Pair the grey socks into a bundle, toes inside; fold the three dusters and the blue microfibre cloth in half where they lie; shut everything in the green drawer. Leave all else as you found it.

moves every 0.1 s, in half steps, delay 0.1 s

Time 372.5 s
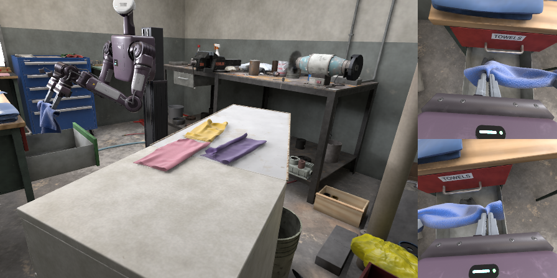C521 R267594624462587468435500576003e312589719 L295595592461586468435500576007e397588616

R499562491512500485500 L501562492513500484500
R499562491514498486500 L501562492512498485500
R498562488514498486500 L499560491512498485500
R498562488512500485500 L500562489513498484500
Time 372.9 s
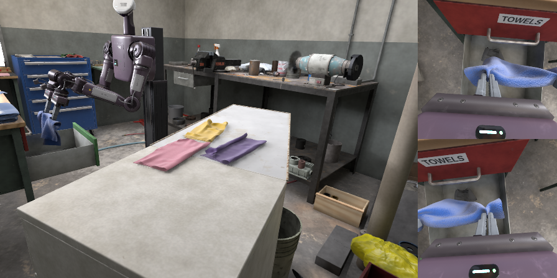C521 R267609622473594477435500576003e316589712 L295609589473593477435500576007e393589623

R499562491513500484500 L500560489515498484500
R499562491513498484500 L501560492514498486500
R499552491511498487500 L501552492511500487500
R501528496 L501528496
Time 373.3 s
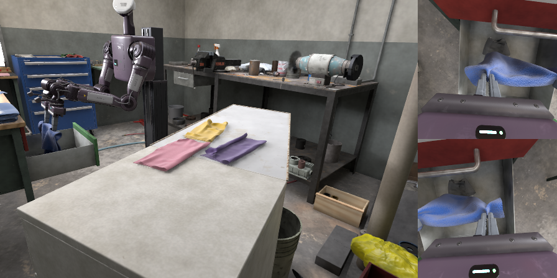C521 R266623619485598487434500575003e318588705 L295623587485598487434500575007e387588626

L502506501
R503498503500500500500
hold
R500498500
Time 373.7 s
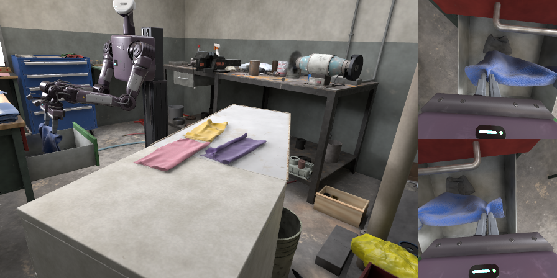C521 R266625619487598488434500575003e318587703 L295625586486598488434500575007e385588626

hold
hold
hold
hold
